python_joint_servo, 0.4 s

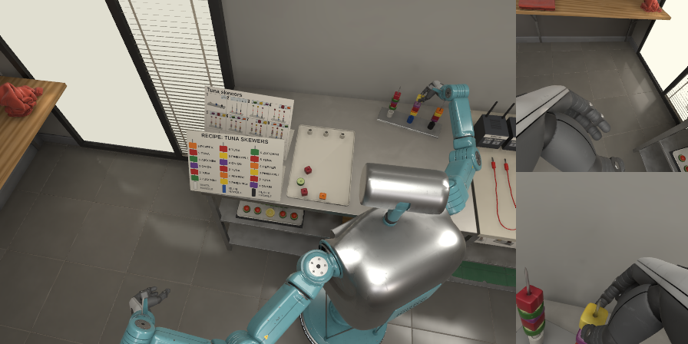R joints 39 57 4 65 48 -67 37, 546 -643 190, 36 29 -89, 61 -79 -1, 14, tips 16 27 124, 16 66 125, 6 45 63. L joints 110 115 -68 70 102 -96 36, 218 684 340, 37 -64 -67, -52 -74 42, 36, tips 15 -21 125, 21 -72 126, 4 -72 125. Torso joints 353. Base. Camera -176 470 1433, 49 -19 -85, -45 -89 -6
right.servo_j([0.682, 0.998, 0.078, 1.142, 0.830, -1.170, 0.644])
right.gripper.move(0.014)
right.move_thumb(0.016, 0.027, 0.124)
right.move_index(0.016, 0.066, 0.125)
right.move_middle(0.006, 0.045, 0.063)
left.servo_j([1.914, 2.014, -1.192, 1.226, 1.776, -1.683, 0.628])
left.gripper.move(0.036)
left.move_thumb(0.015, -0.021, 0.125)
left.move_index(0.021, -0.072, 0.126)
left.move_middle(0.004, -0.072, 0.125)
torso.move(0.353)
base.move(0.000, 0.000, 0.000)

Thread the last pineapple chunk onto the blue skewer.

right.servo_j([0.631, 0.972, 0.092, 1.124, 0.826, -1.111, 0.632])
right.gripper.move(0.000)
right.move_thumb(0.017, 0.037, 0.122)
right.move_index(0.017, 0.056, 0.122)
left.move_thumb(0.015, -0.022, 0.125)
left.move_index(0.021, -0.073, 0.126)
left.move_middle(0.005, -0.073, 0.125)
